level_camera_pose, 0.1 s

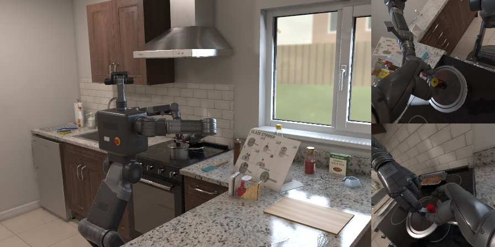R -18 592 2422, -71 47 53, 60 0 80, 34, tips 15 22 124, 24 72 126, 7 72 125, -10 40 66, -21 39 60. L -70 581 2459, 0 100 1, -36 -1 93, 24, tips 14 -27 124, 24 -66 126, 6 -66 125, -10 -42 56, -22 -42 51. Base. Camera 744, 0 19 98, 100 3 0
R496648856429547553560500580034t500500500i500500500m500500500r500500500l500500500 L483645865500600501464499593024t500500500i500500500m500500500r500500500l500500500 B500500500

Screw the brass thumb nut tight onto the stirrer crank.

R495648856429547553560500580034l500500499 L482645865500600501425499566027t500501500i500499500l501501501
